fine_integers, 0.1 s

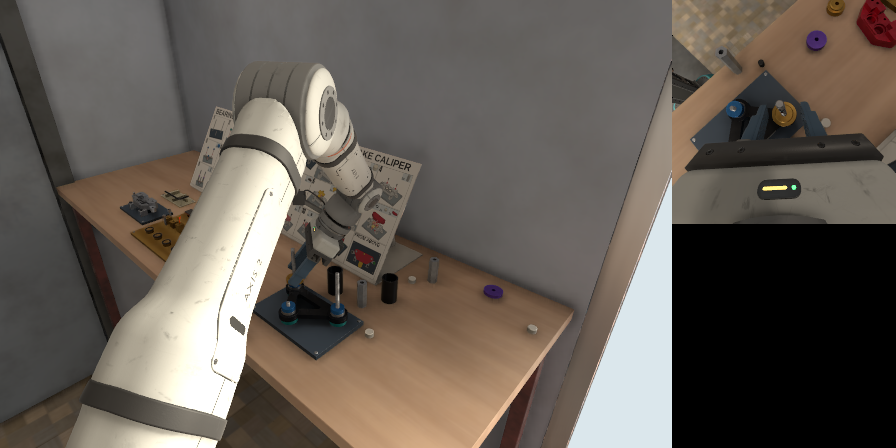R 558 317 66, -43 42 -80, 71 71 0, 46. Base. Camera 46 -217 571, 68 56 -47, 63 -78 -1
55848,31679,6572,-9642,-23343,-3197,4632,0,0,0

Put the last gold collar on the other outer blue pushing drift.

54905,32424,9187,-9127,-23694,-2940,4632,7,0,6
